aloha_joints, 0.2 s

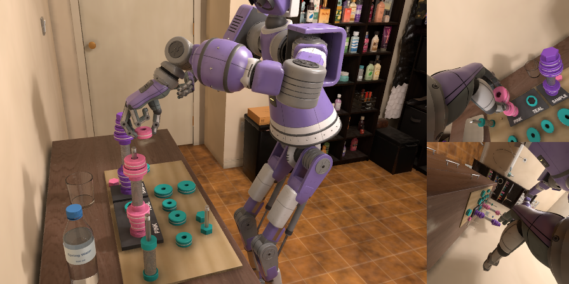R joints -42 56 38 108 -21 59 -14, 328 -352 204, 94 30 -15, -30 95 0, 96, tips 15 -12 123, 21 106 124, 4 106 125, -13 107 122. L joints 108 60 -82 107 64 -72 50, 545 248 298, -1 0 -100, -100 -1 1, 34, tips 14 -21 124, 24 -70 126, 6 -69 125, -10 -43 56. Torso joints 486. Base. Camera 666 1133 677, -30 -85 -42, -95 32 3
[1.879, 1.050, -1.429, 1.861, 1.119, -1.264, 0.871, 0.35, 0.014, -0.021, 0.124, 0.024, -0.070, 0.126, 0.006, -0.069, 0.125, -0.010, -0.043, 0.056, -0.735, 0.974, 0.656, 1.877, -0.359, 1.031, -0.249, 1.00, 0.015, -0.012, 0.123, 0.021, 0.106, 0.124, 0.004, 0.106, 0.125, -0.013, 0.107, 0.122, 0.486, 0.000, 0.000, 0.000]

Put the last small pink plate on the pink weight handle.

[1.905, 1.066, -1.421, 1.724, 1.183, -1.222, 0.716, 0.20, 0.017, -0.046, 0.117, 0.022, -0.057, 0.122, 0.005, -0.059, 0.122, -0.010, -0.043, 0.056, -0.738, 0.973, 0.663, 1.881, -0.359, 1.031, -0.248, 1.00, 0.015, -0.012, 0.123, 0.021, 0.106, 0.124, 0.004, 0.106, 0.125, -0.013, 0.107, 0.122, 0.485, 0.000, 0.000, 0.000]
